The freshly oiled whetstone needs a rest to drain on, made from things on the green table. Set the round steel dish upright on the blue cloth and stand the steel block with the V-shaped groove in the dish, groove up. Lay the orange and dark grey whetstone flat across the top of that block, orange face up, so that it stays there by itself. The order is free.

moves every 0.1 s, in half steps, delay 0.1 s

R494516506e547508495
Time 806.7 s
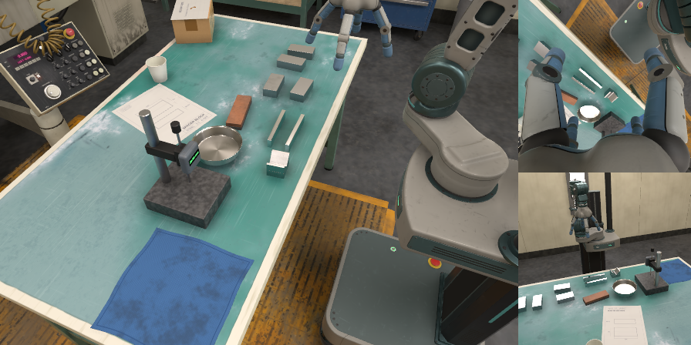C548 R551609451500600499461499408160t500407658i593500658m500593658r407500658e607554423

R489516506e546506500
R479520507500504500500e532504496
R455526506500508500500e512502496
R430530508498510501500e487500500
R405532510496514502500e462498502
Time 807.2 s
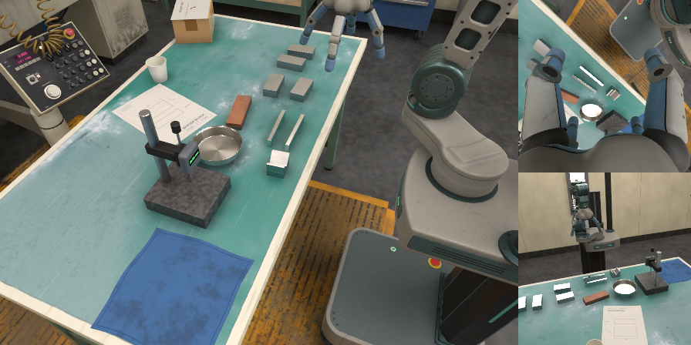C548 R545611452500600499457498410160t500407658i593500658m500593658r407500658e605554425

R387538509496520502500e444496501
R372546503497524499500e430498497
R361558500498526501500e419502493
R353570497498528501500e412506488
R351580494498530501500e406510482
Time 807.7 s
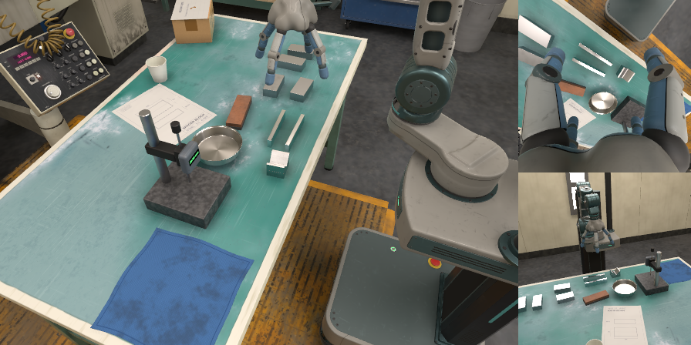C548 R517621453499600495442496419160t500407658i593500658m500593658r407500658e577553430

R357590488501532502500e409514474
R368596482503530501500e417516468
R382598479504528500500e425518461
R397598478505526502500e438518456
R417594476507524501500e453514455
